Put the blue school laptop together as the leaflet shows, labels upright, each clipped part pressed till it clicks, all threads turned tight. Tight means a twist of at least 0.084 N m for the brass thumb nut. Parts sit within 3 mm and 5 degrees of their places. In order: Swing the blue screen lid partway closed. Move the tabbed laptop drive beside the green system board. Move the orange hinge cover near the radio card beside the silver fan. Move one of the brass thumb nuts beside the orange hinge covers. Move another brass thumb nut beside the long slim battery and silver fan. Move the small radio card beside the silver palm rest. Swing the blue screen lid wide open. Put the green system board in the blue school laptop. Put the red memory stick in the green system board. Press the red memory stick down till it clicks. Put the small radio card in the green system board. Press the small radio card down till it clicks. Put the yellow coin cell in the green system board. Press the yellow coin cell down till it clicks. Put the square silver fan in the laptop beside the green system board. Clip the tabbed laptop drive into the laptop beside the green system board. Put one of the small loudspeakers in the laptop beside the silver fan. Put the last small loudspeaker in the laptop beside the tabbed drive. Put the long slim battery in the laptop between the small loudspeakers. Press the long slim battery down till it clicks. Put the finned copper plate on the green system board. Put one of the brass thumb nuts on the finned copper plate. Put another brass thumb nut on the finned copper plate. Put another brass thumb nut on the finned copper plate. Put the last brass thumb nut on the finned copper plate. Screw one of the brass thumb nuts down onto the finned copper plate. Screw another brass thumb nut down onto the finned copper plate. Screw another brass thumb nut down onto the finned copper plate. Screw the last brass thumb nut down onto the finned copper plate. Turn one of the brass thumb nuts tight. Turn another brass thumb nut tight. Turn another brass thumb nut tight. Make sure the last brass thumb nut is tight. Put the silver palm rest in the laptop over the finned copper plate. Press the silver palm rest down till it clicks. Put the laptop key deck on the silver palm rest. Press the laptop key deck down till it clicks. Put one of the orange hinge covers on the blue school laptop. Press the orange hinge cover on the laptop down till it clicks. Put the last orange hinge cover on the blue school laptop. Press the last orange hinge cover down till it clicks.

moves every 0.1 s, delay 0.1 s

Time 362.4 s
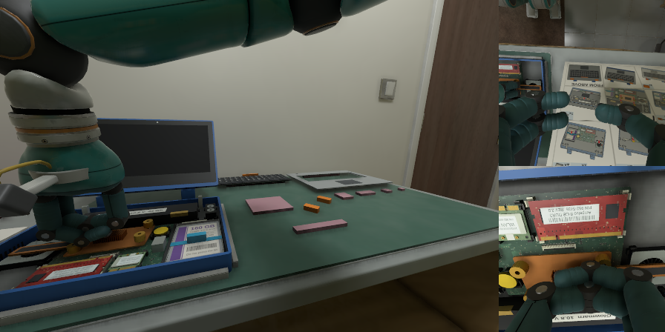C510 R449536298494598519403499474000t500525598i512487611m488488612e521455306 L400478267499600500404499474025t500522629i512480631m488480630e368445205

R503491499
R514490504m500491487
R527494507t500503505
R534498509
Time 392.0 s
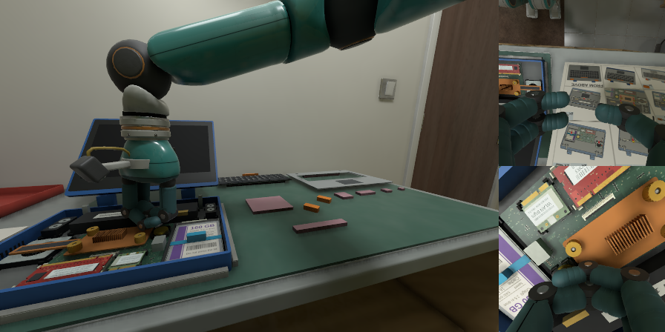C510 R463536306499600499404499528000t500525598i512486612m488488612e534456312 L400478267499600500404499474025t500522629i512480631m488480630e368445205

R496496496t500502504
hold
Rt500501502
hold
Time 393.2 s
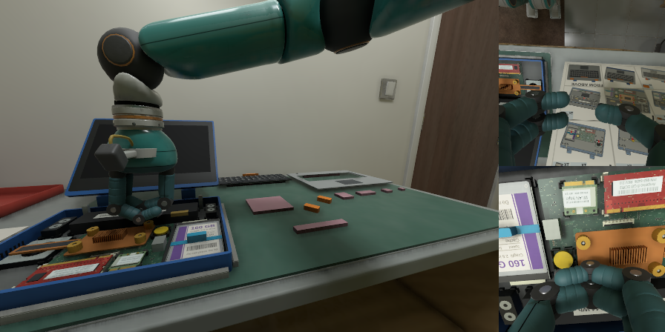C510 R462533306500600499406499466000t500525598i512487613m488489613e535458312 L401478267499600500404499474025t500522629i512480631m488480630e368445205

R502501504501471499500e501501500
R501502503501477500500e502504501
R501504502500484500500
R501502501500492500500t500502503
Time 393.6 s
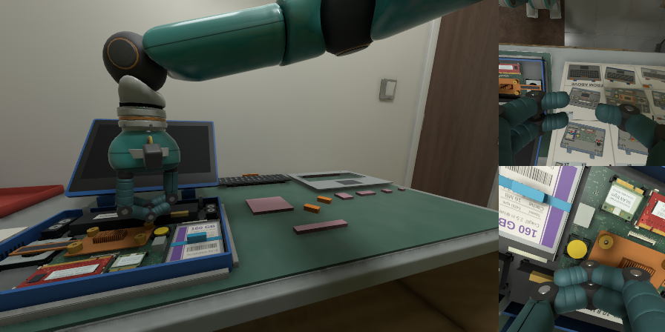C510 R463534308500600500426500432000t500525598i512487612m488488612e535460312 L401478267499600500404499474025t500522629i512480631m488480630e368445205

Rt500502504
R500500500500500500500
Rt500502505
R500502500t500502504
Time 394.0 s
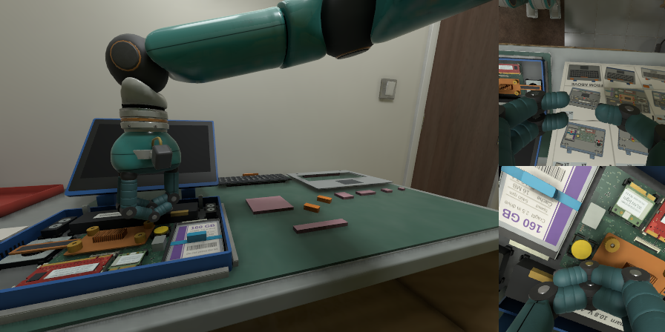C510 R463534308500600500429500429000t500525598i512487612m488489612e535459312 L401478267499600500404499474025t500522629i512480631m488480630e368445205

R499504500t500501502
R498507500
R499507500
R500507500
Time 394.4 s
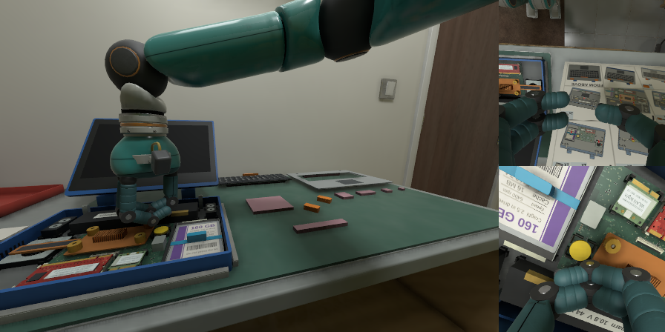C510 R462536308500600500429500429000t500525598i512487612m488488612e535461312 L401478267499600500404499474025t500522629i512480631m488480630e368445205

R501510500t500502503
R501513500t500502504
R501515500499502499500
R502516500499506499500t500502505
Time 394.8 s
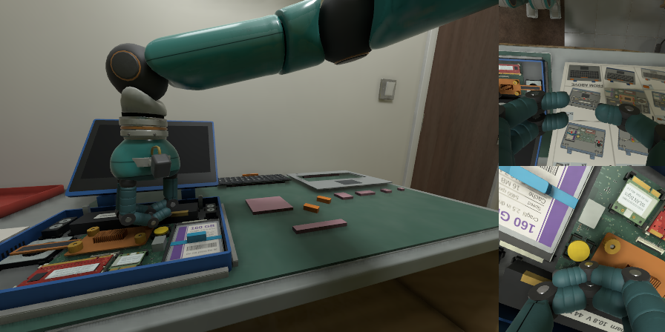C510 R462537309499600500429499430000t500525598i512486611m488488611e535462313 L401478267499600500404499474025t500522629i512480631m488480630e368445206

R502517500499512499500e498504500
R502517499499516498500t500502503
R502517499500518498500
R502517498500519498500
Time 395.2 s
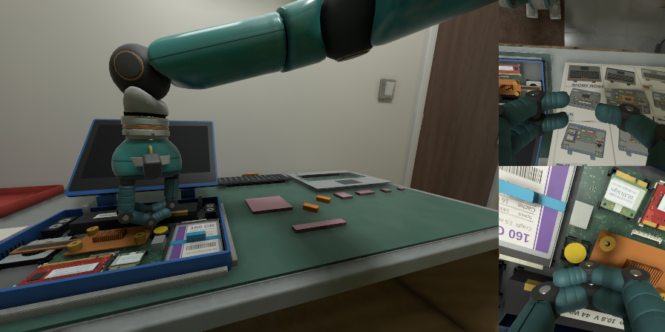C510 R462536308498600500416498446000t500525598i512486611m488489612e535460313 L401478267499600500404499474025t500522629i512480631m488480630e368445206

R502517498499519498500
R501517498499517497500
R500516498500510497500
R500516499t500502504
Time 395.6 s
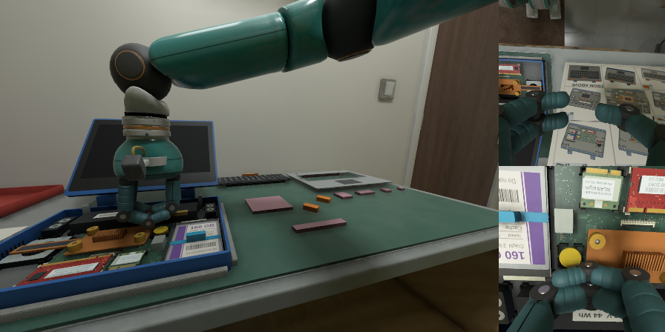C510 R462536308499600499406498466000t500525597i512485611m488489612e535460313 L401478267499600500404499474025t500522629i512480631m488480630e368445206

hold
Rt500502505
R500516499500503498500
R500517498499510498500
R500518498499516498500t500502503
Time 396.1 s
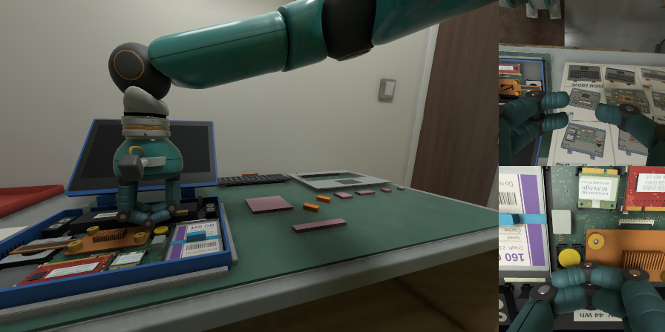C510 R462536308498600500405498468000t500525598i512485611m488489612e535460313 L401477267499600500404499474025t500522629i512480631m488480630e368445206

R500518497500519498500e492503498
R500518497500519497500
R499518497499519497500
R499517497499519498500
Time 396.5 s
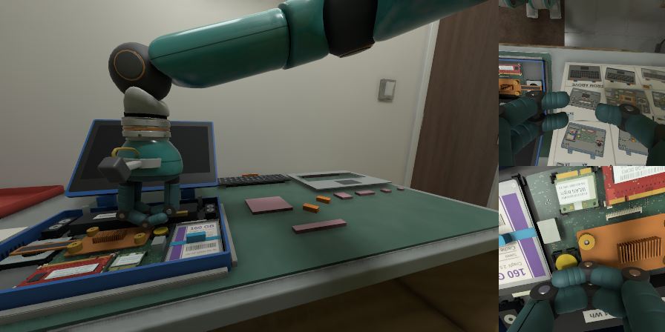C510 R463537307498600500400498496000t500525597i512485611m488489612e535459313 L401478267499600500404499474025t500522629i512480631m488480630e368445206

R499517497499519498500
R499517498499519497500t500502504
R499517498499517497500
R498517498499513498500
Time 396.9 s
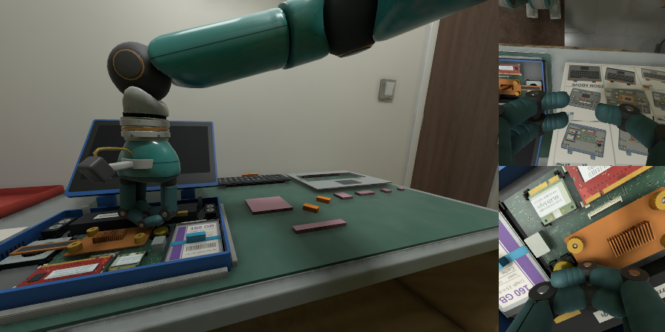C510 R463537307498600500403499523000t500524597i512485611m488488611e535459313 L401478267499600500404499474025t500522629i512480631m488480630e368445206

R498517499500507498500t500503505
Rt500503504
R498517499499501497500t500502503
hold
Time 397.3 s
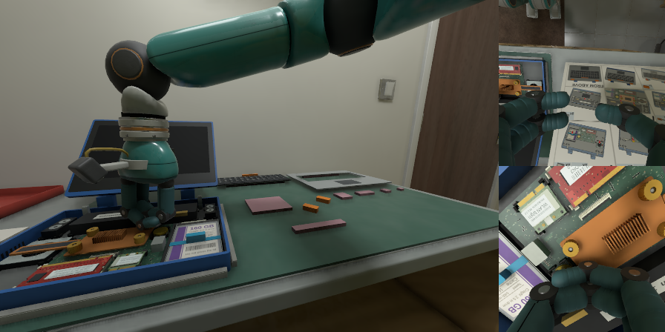C510 R463537306498600500405498531000t500524597i512485611m488488612e535459313 L401478267499600500404499474025t500522629i512480631m488480630e368445206

hold
R498508500
R497500499499499498500
R493494497499491498500t500502503e491496497
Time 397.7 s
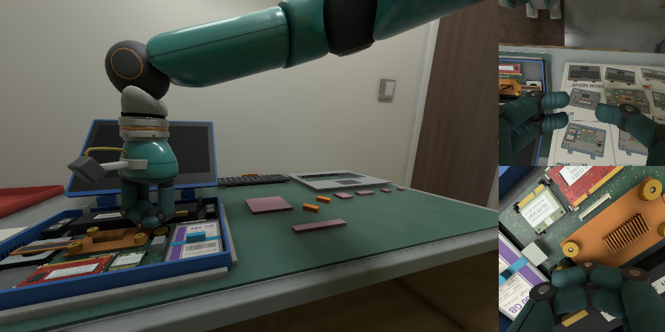C510 R463536306499600499405499532000t500524597i512486612m488488612e535458313 L401478267499600500404499474025t500522629i512480631m488480630e368445206

R488491493500481499500e487494495
R485493489500473499500t500502503e484498494
R483497488500467499500t500502504e483504494
R482502487500464500500e482506494
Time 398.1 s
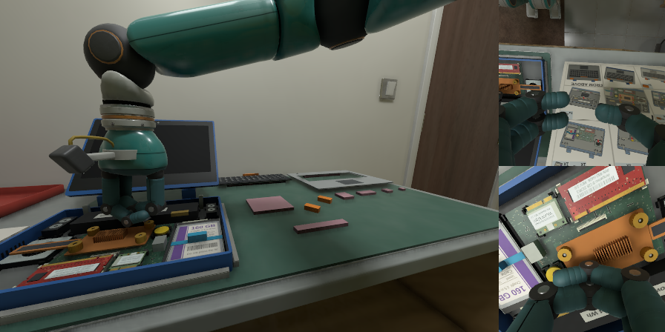C510 R458533302500600499400500500000t500525598i512486612m488488612e529458310 L401478267499600500404499474025t500522629i512480631m488480630e368445205

R481501488500464500500e482505493
R481500488500464500500t500502505e481505492
R483501488500466500500t500502504e482505492
R487503490500473500500t500501502
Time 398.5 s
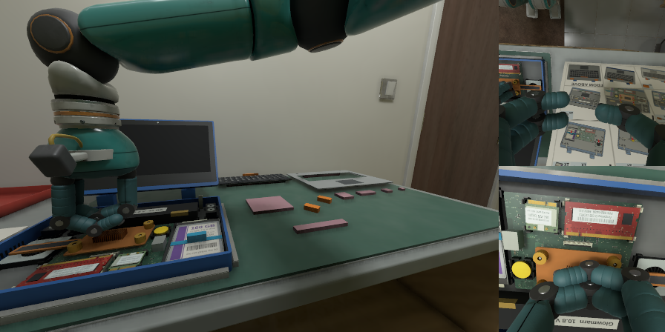C510 R450534297501600499414500448000t500525598i512487612m488489612e521460307 L401478267499600500404499474025t500522629i512480631m488480630e368445205

R491503494500481500500
R495503497500490500500t500501502
hold
Rt500502503
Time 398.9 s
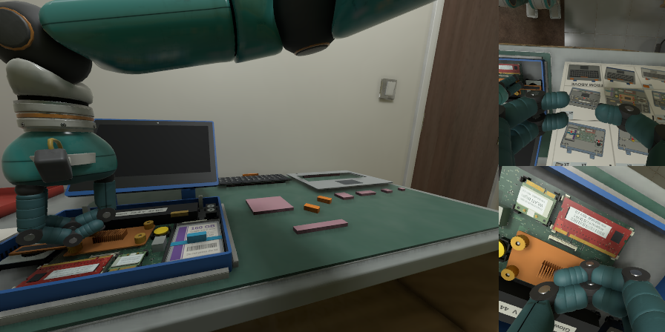C510 R447535294501600499429500429000t500525598i512486612m488488612e518461305 L401478267499600500404499474025t500522629i512480631m488480630e368445205

Rt500502504
hold
R501503500t500502505
R502505500500500501500t500502504
R501506501t500501502
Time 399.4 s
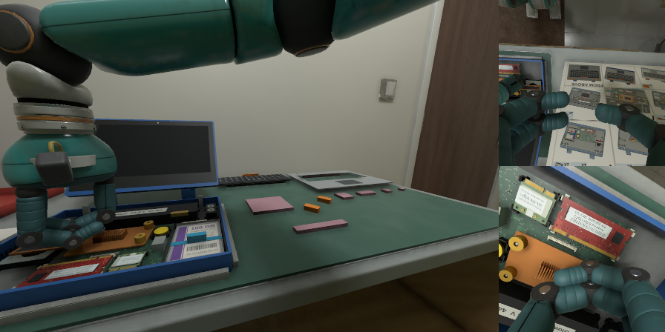C510 R447535294501600499429500429000t500525598i512487612m488489612e519462305 L401478267499600500404499474025t500522629i512480631m488480630e368445205

R500507501
R501509500t500501502
R501512500
R501514500500502499500t500502503
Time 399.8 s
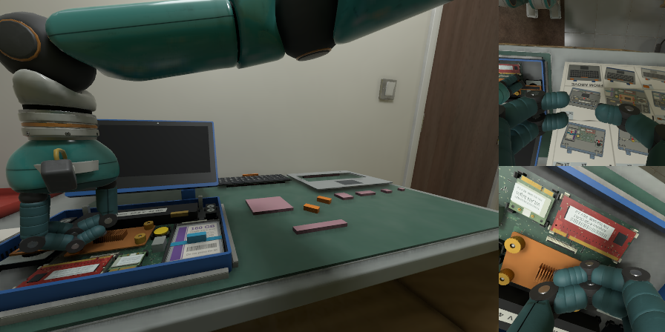C510 R446537295499600499429499429000t500525597i512486612m488488611e519463306 L401478267499600500404499474025t500522629i512480631m488480630e368445205

R502516500500505499500t500502504
R502516500500511498500t500502505
R503515499500516498500
R503515499500518498500e498504499
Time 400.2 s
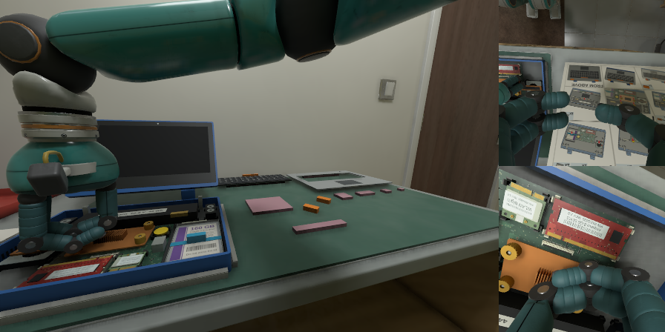C510 R446537295499600500419499441000t500525597i512486612m488488612e519463306 L401478267499600500404499474025t500522629i512480631m488480630e368445206

R502516499499518498500t500502503e497504499
R502516498499519498500e497505499
R502516498500518498500e497506499
R502516499500511497500e496506498
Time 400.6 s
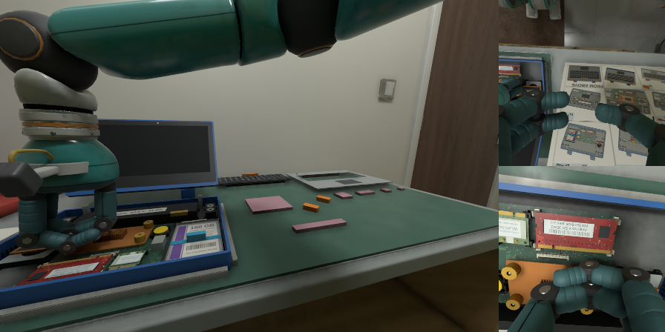C510 R447536294498600500407498465000t500525597i512486612m488489612e519461306 L401478267499600500404499474025t500522629i512480631m488480630e368445206

hold
hold
Rt500502504
R502515500500502498500
R502516499499508498500t500502505
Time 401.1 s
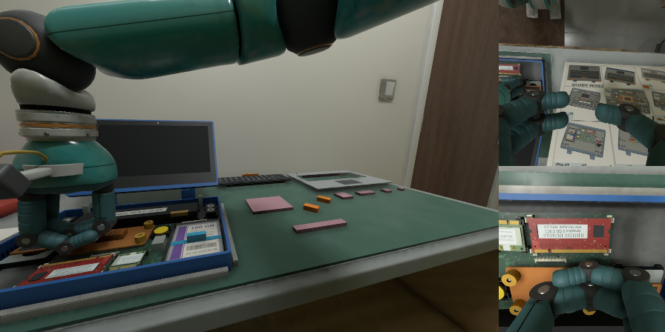C510 R447537294498600500405498468000t500525597i512486611m488488611e519461306 L401478267499600500404499474025t500522629i512480631m488480630e368445206

R502516499499515498500
R503516499499518498500
R503516498500519498500
R502517498500519497500t500501503
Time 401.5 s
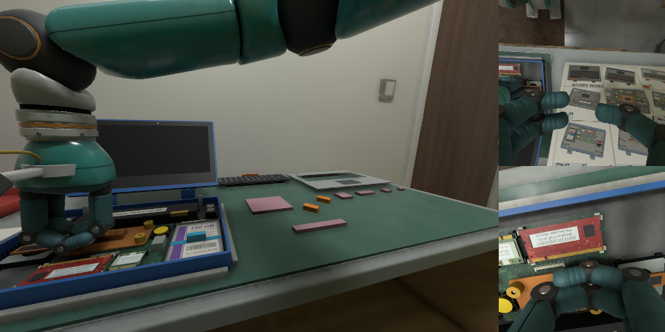C510 R447536294498600500400498492000t500525597i512486612m488489612e520461306 L401478267499600500404499474025t500522629i512480631m488480630e368445206

R502517498499519497500
R502517498499519498500e495505498
R502517498499517498500e495504498
R502516499499511497500
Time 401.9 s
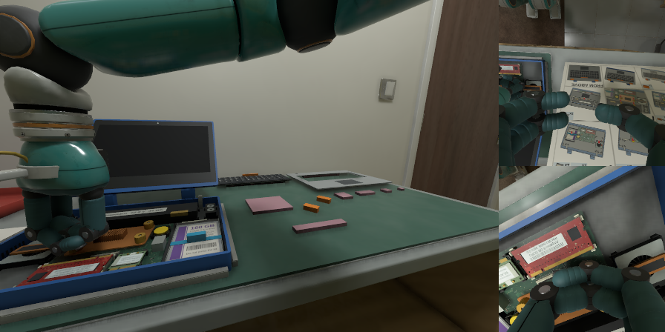C510 R447537293498600501402498519000t500525597i512486611m488489611e519460306 L401478267499600500404499474025t500522629i512480631m488480630e368445206

Rt500502504
hold
R503516499t500502505
R503516499499502498500
R503517499498508498500
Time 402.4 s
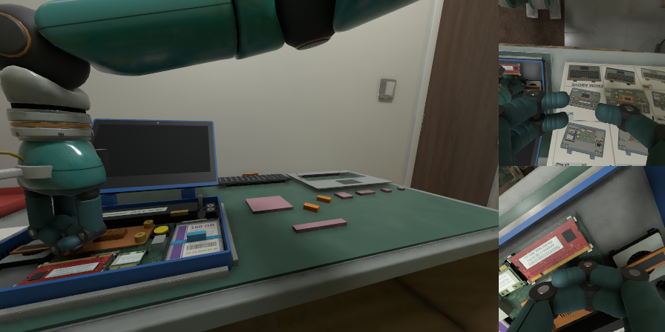C510 R447536293499600501403499522000t500525597i512485611m488488611e518460306 L401477267499600500404499474025t500522629i512480631m488480630e368445206

R502518498498515498500t500501503
R502518498499518498500
R502518498499519497500
R502518498498519497500
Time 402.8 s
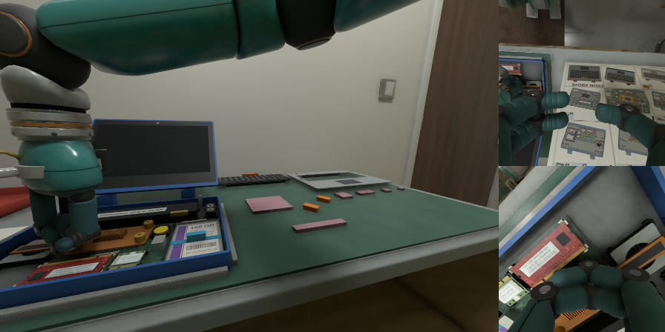C510 R446536293498600501410498543000t500525597i512486611m488489612e518459306 L401477267499600500404499474025t500522629i512480631m488480630e368445206

R502518498498518498500e495506498
R502518498498511498500t500502504
Rt500502505
hold
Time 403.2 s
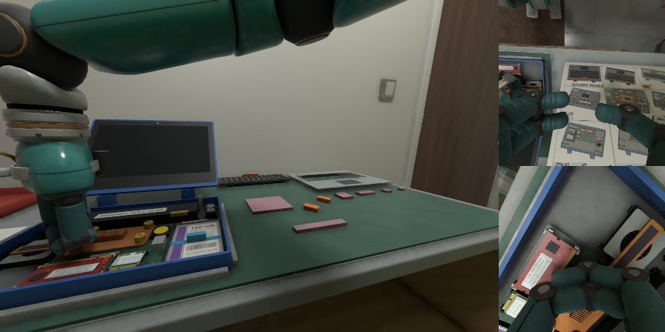C510 R446537292498600500420498559000t500525597i512485611m488489611e518459305 L401478267499600500404499474025t500522629i512480631m488480630e368445206

R503517498499501498500t500502505
hold
Rt500502503
R502517499t500501503
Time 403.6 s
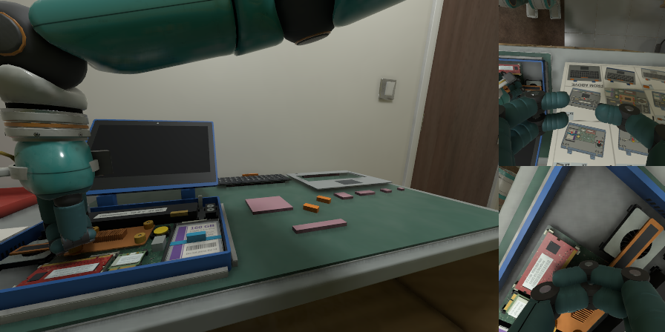C510 R446537292498600501420498560000t500525597i512486611m488489612e518458305 L401478267499600500404499474025t500522629i512480631m488480630e368445206

R502510499
R503503499498500497500
R504496500499495498500t500502504
R507490501499489499500
R510491503499480500500t500502504
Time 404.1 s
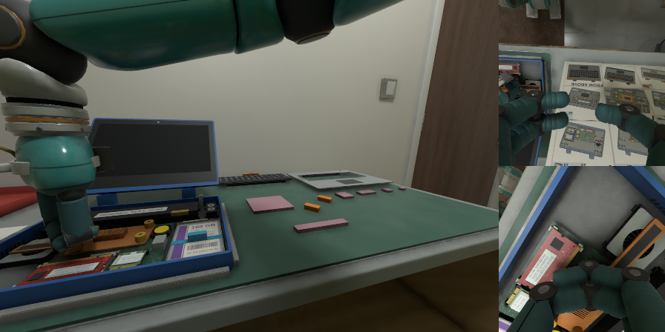C510 R448535292500600500417500555000t500525597i512486611m488488611e519458305 L400478267499600500404499474025t500522629i512480631m488480630e369445205

R512497505500472500500t500502505
R514501506500468500500e512499506
R514501506500467500500t500501503
R514501506500467500500t500501502
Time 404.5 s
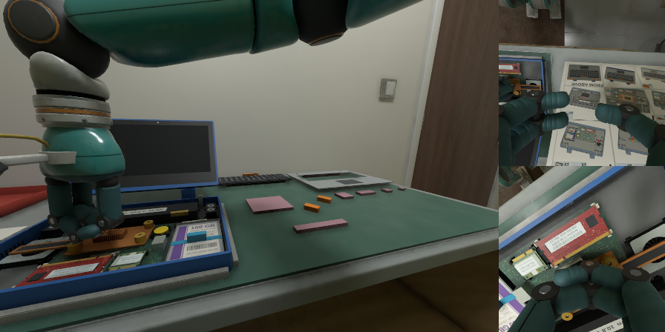C510 R454533295500600499400500510000t500525598i512487612m488489612e525457308 L401478267499600500404499474025t500522629i512480631m488480630e368445205

R514501506500467499500
R514501506500467499500t500502503
R514501506500468500500t500502504
R513501506500469500500e515500505
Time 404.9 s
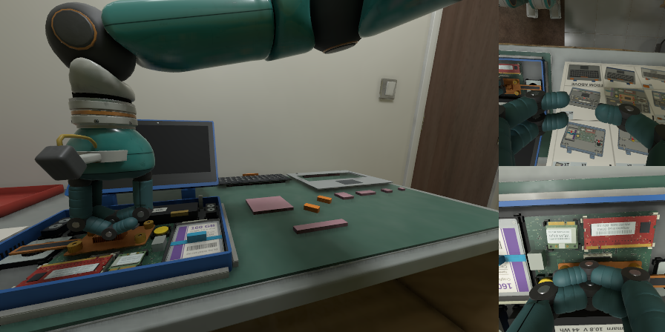C510 R460533297500600500408500461000t500525597i512486612m488488612e532459311 L401478267499600500404499474025t500522629i512480631m488480630e368445205

R513501505500470500500t500502505e512499504
R510502504500476500500
R507504503500484500500t500502504
R503503501500492500500t500501503
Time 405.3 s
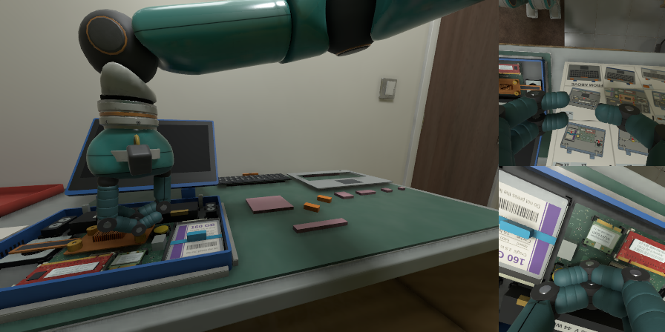C510 R465534299500600500428500431000t500525598i512487612m488489612e536459313 L400477267499600500404499474025t500522629i512480631m488480630e368445205

R501501500t500501502
hold
hold
R500503501500500499500t500502504
R500506502
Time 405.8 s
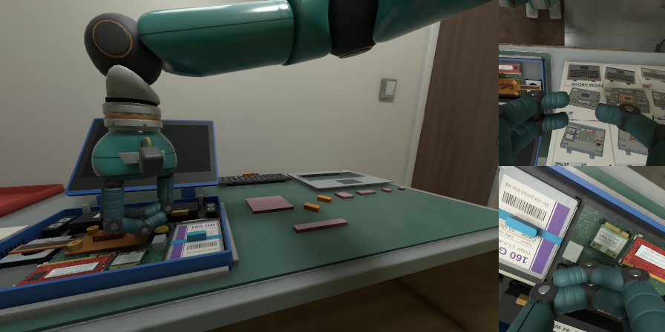C510 R465534299500600500429500429000t500525597i512486612m488488612e536459313 L400477267499600500404499474025t500522629i512480631m488480630e368445206

R500507501t500502505
R500507500t500502505
R500508500t500502504
R500512499t500501503
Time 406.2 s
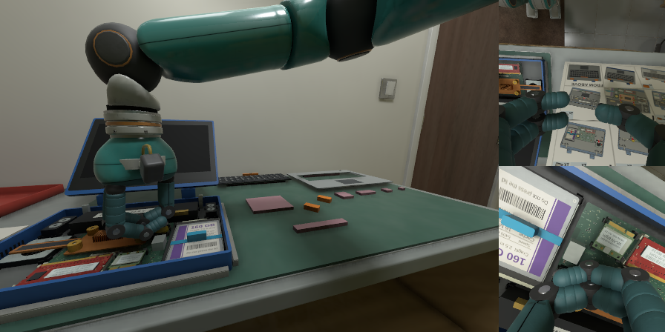C510 R465536300500600500429500429000t500525598i512486612m488489612e536460313 L401477267499600500404499474025t500522629i512480631m488480630e368445206

R500514499500502499500
R501516499500505499500t500501503
R501516499500510499500t500502503
R501516499499516498500
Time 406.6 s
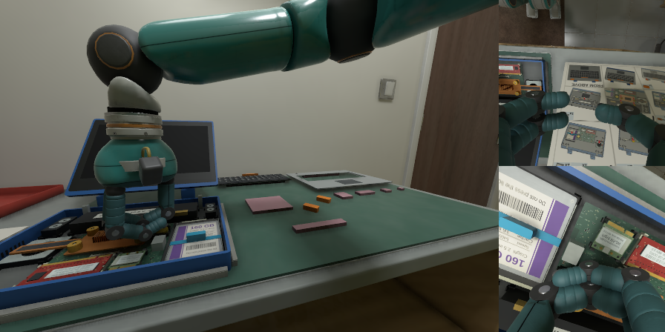C510 R464536300499600500426499433000t500525597i512486611m488488611e536461313 L401478267499600500404499474025t500522629i512480631m488480630e368445206

R502516499499518498500t500502504e496504499
R502515499500519498500
R501515499500519498500t500502505
R501515499500518498500
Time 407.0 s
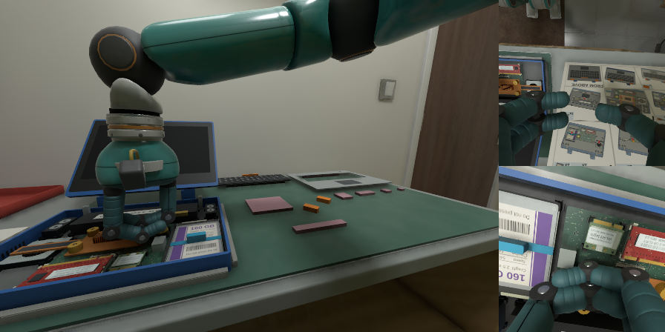C510 R465537299499600500411499455000t500525597i512485611m488488611e536460313 L401478267499600500404499474025t500522629i512480631m488480630e368445206

R501515499500511498500
R501515500
R500516500499501498500t500502503
R500516500
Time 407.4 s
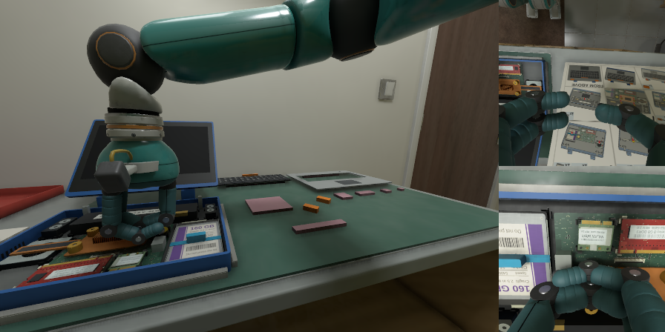C510 R465537299499600500406499467000t500525597i512486611m488488612e537460313 L401478267499600500404499474025t500522629i512480631m488480630e368445206

R500516500500502498500
R500516499500508497500
R499516499499515497500
R499516498499519498500
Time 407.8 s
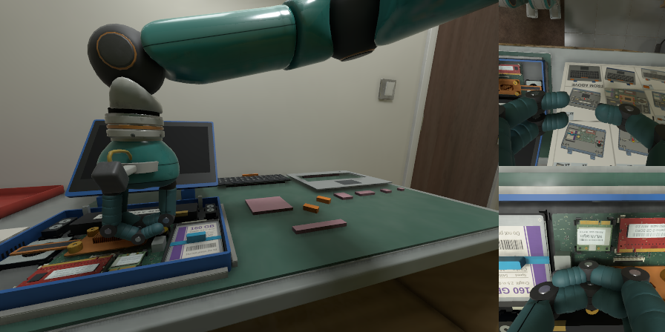C510 R465537299499600500403499474000t500525597i512485611m488488611e536460313 L401478267499600500404499474025t500522629i512480631m488480630e368445206

R499516499499519498500t500502504
R500516499499519498500e494505499
R500516499500519498500t500503505e494504499
R500516499500519497500e494506499
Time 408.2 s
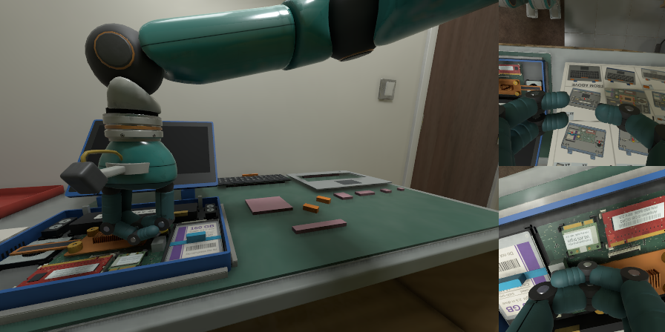C510 R465537298498600500400498502000t500524597i512485611m488488611e536459313 L401478267499600500404499474025t500522629i512480631m488480630e368445206

R500515499499519497500e494507499
R499516499499519498500e495506499
R499516499499519498500t500502503e494506499
R499516499499520498500e494507499
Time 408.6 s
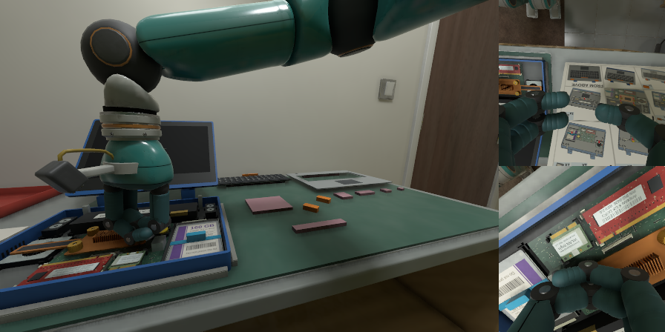C510 R465537298499600501404498529000t500525597i512485611m488489612e536458313 L401478267499600500404499474025t500522629i512480631m488480630e368445206

R499516499498518498500e494507499
R499516500498511498500
R500516500
hold
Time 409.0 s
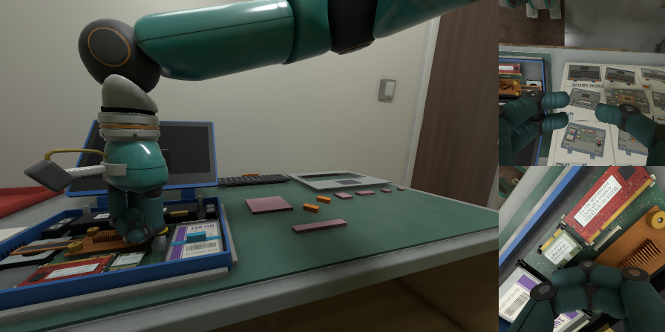C510 R464537297499600500412499547000t500525597i512485611m488488611e535458313 L401478267499600500404499474025t500522629i512480631m488480630e368445206

R500516500499501497500t500502504
hold
Rt500502505
R501514500
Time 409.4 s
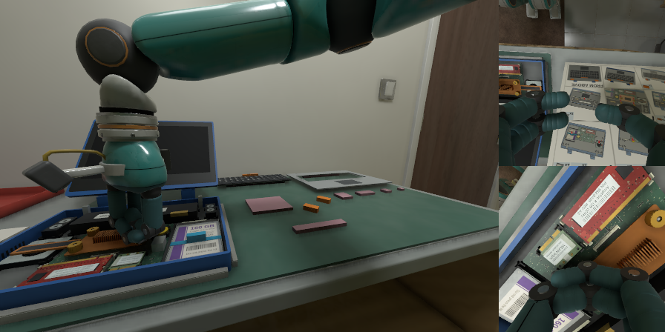C510 R464537297499600501412499548000t500525597i512485611m488488611e535458312 L401478267499600500404499474025t500522629i512480631m488480630e368445206

R501507500t500503505
R500500500499499498500
R495495502499492499500t500502503
R490492503499485499500t500501502
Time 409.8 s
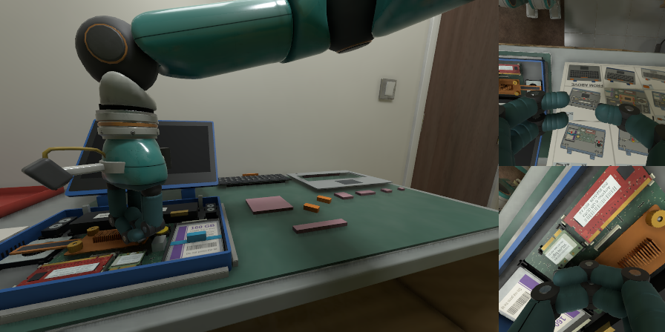C510 R465536297500600500411500546000t500525597i512487612m488489612e535458312 L401478267499600500404499474025t500522629i512480631m488480630e368445205

R493494502500488499500
hold
R500500500t500502503
R499500500500498500500t500502504 L500500500
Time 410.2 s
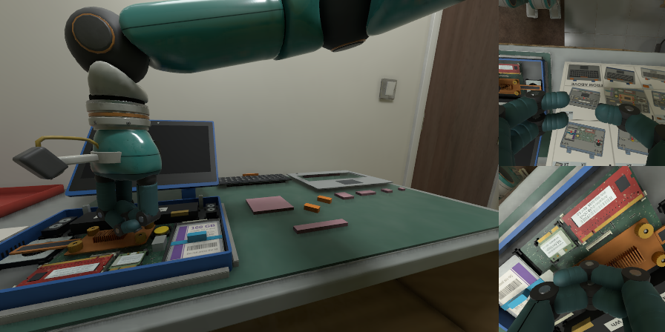C510 R462534298501600500406501533000t500525597i512486612m488488612e533457311 L401478267499600500404499474025t500522629i512480631m488480630e368445205

R496500501500493500500t500502505
R492500503500486500500
R488501504500478500500
R485501505500473500500t500501503
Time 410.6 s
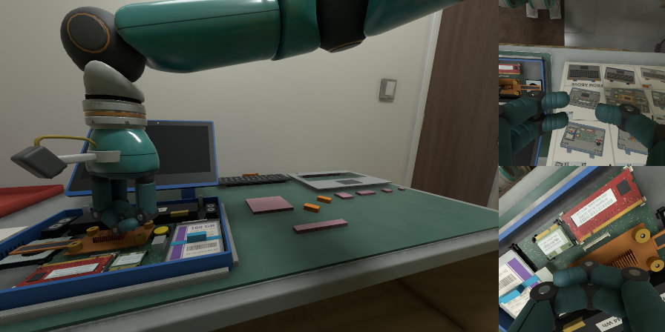C510 R460533299501600500402501518000t500525597i512487612m488489612e530459311 L400477267499600500404499474025t500522629i512480631m488480630e368445205

R484501505500470500500t500501502
R484501505500469500500
R483501506500469500500t500502503e486504494
R483500506500469500500e484502493
